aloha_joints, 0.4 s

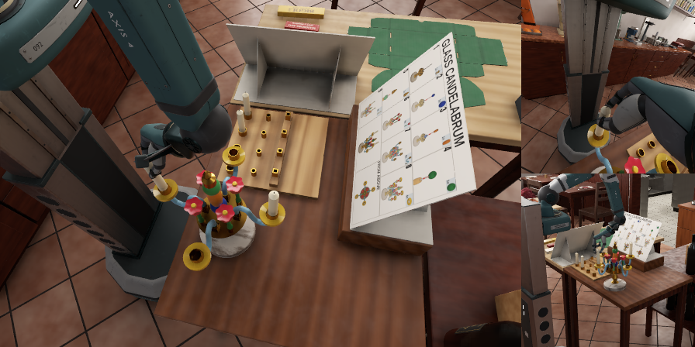R joints 16 57 109 60 -140, 311 -107 278, -35 -30 -89, -68 73 1, 6, tips 15 34 124, 16 63 125, 7 45 63. Torso joints 931. Base. Camera 624 -380 799, -15 50 -86, 98 21 -5
[0.281, 0.989, 1.907, 1.041, -2.438, 0.06, 0.015, 0.034, 0.124, 0.016, 0.063, 0.125, 0.007, 0.045, 0.063, 0.931, 0.000, 0.000, 0.000]

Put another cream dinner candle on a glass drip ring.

[0.282, 1.027, 1.883, 1.025, -2.439, 0.00, 0.015, 0.036, 0.123, 0.016, 0.060, 0.124, 0.007, 0.045, 0.063, 0.931, 0.000, 0.000, 0.000]
